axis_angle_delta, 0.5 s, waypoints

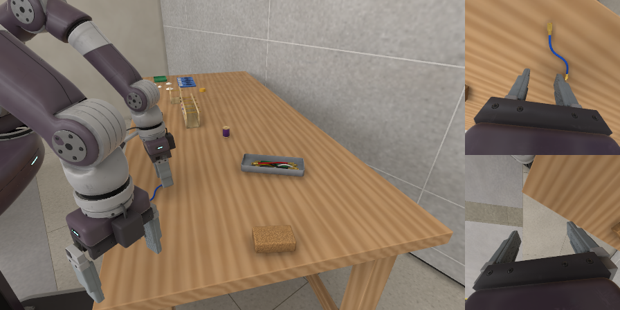R 441 -311 128, 0 0 -100, 71 70 0, 94. L 476 20 69, 10 -3 -99, -30 95 -6, 50. Camera 555 -620 480, 14 86 -49, 99 -17 -1

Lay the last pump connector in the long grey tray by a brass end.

right position: 0.0 0.0 0.0; rotation: -0.48 -0.87 -0.03 0.1
left position: -8.3 -3.5 -2.2; rotation: 0.11 0.43 0.89 14.9
